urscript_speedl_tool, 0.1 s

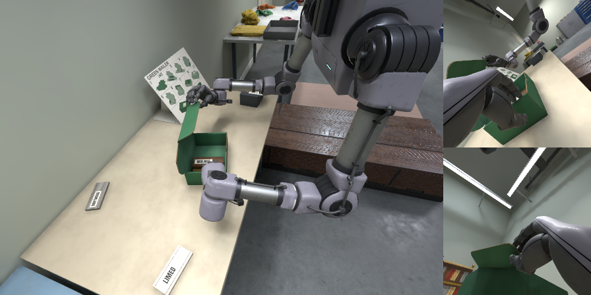R -137 466 762, -37 8 -92, -22 -98 1, 13, tips 16 34 123, 22 62 126, 5 62 124, -12 60 122, -30 58 109. L -60 637 516, -9 85 52, -4 51 -86, 34, tips 15 -22 124, 23 -72 126, 5 -71 125, -13 -71 122, -33 -72 109. Base. Camera 714, -5 68 73, 100 7 0

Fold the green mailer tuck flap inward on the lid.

speedl(in_tool([-0.057, 0.030, -0.144, 0.20, 0.00, 0.60]), a=5) # right
rq_move(163) # right
set_thumb([-0.005, -0.036, 0.003]) # right
set_index([0.003, 0.051, 0.016]) # right
set_middle([0.000, 0.032, 0.001]) # right
set_ring([0.000, 0.000, 0.000]) # right
set_little([-0.009, 0.055, 0.001]) # right
speedl(in_tool([-0.006, -0.031, -0.053, 0.00, 0.00, 0.00]), a=5) # left
rq_move(171) # left
set_thumb([0.000, 0.000, 0.000]) # left
set_index([0.000, 0.000, 0.000]) # left
set_middle([0.000, 0.000, 0.000]) # left
set_ring([0.000, 0.000, 0.000]) # left
set_little([0.000, 0.000, 0.000]) # left
set_base([0.000, 0.000, 0.00])
